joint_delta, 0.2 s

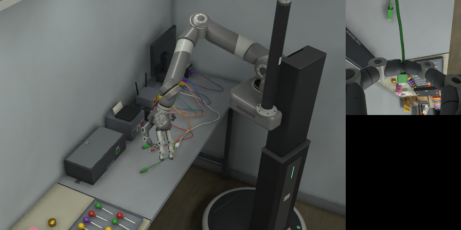R joints -9 74 73 117 -115 55 -64, 262 542 183, -1 43 -90, -100 -2 0, 0, tips 0 -13 157, 30 107 170, 0 9 160, -30 107 170. Torso joints 897. Base. Camera -971 1521 1523, 60 -54 -60, -66 -75 1

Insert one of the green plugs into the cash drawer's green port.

R525487557534523477467501t500503499i500496502m500495497r500497501 T501 B500500500
